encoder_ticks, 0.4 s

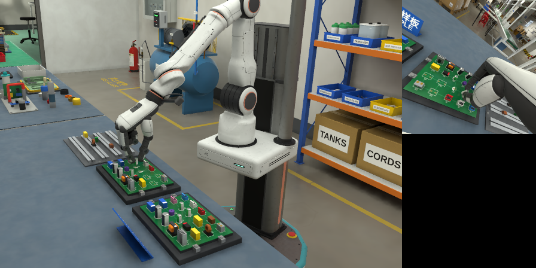R joints 7 -6 134 -36 21 37, 538 -70 61, 0 1 -100, 92 -39 -1, 0, tips 21 50 176, 23 77 178, 9 64 90, -15 60 79, -31 59 72. Torso joints 360. Base. Camera 1356 882 605, -72 -60 -35, -64 76 3
2125,1983,3574,1644,2289,2467,0,21,50,176,23,77,178,9,64,90,-15,60,79,-31,59,72,360,0,0,2048

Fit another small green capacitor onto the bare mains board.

2131,2002,3564,1668,2292,2457,0,23,67,170,26,60,171,9,63,90,-14,60,79,-30,58,73,360,0,0,2048
